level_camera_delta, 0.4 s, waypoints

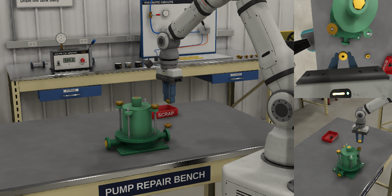R 78 369 1549, 0 100 0, -54 0 84, 28. Camera 544, -1 23 97, 100 2 0

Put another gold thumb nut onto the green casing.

R422454450500403500490
